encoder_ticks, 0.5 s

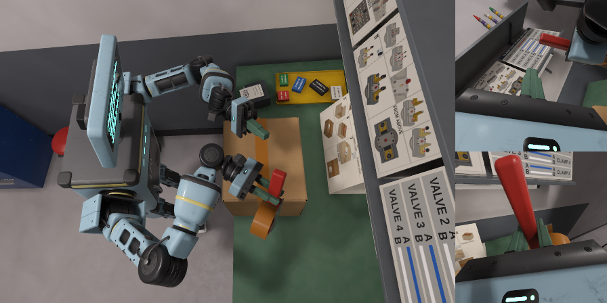R joints 138 37 -102 106 -138 102 -112, 559 -272 1400, 81 -56 -19, -47 -80 36, 22. L joints 102 15 -61 94 30 -29 -17, 543 -110 1459, 58 -78 22, -15 -37 -92, 0. Torso joints 504. Base. Camera 513 -469 2171, -9 41 -91, 99 -6 -13
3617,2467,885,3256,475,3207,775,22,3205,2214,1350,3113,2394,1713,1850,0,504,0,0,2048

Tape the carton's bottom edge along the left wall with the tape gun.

3618,2463,885,3254,475,3209,771,0,3204,2218,1351,3115,2395,1713,1850,0,504,-22,13,2113
